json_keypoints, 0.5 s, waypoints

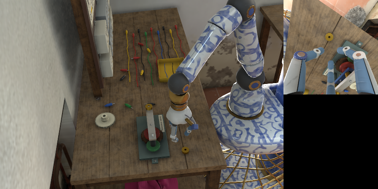R 395 138 83, 1 1 -100, 99 -14 0, 41, tips 0 -28 146, 25 14 147, -25 15 147. Base. Camera 605 931 1037, -8 -74 -67, -98 18 -8
{"arm": {"points": [394.8, 137.0, 203.2, 365.1, 142.0, 83.1, 425.6, 133.6, 83.4], "thumb": [0.0, -28.4, 146.4], "index": [24.6, 13.9, 146.9], "middle": [-24.9, 14.5, 146.6]}, "base": [0.0, 0.0, 0.000]}

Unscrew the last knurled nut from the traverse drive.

{"arm": {"points": [433.9, 68.6, 248.2, 425.9, 98.8, 128.3, 442.3, 39.7, 128.0], "thumb": [0.0, -28.1, 146.4], "index": [24.5, 13.8, 146.8], "middle": [-25.0, 14.7, 146.6]}, "base": [-0.1, 0.1, 0.000]}
